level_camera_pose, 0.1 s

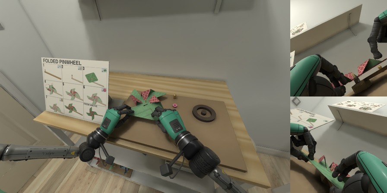R 21 375 302, -37 61 70, -28 -79 55, 16, tips 15 30 124, 24 61 126, 6 61 126, -10 41 66, -21 39 59. L -98 379 346, 56 40 72, -25 92 -32, 0, tips 15 -39 124, 25 -52 126, 6 -53 125, -10 -41 58, -21 -41 53. Base. Head 17 26. Camera 439, -5 64 77, 100 7 0
R505594326463561570472421555016t500500500i500500500m500500500r500500500l500500500 L476595337556540572475592468000t500500500i500500500m500500500r500500500l500500500 B500500500 E500500

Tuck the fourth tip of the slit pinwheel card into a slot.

R505589327464563569471422556007t500504500i500493500m500494500r500500499l501500500 L476595337556541572475591468000t501489496i498506497m500503498r500500499
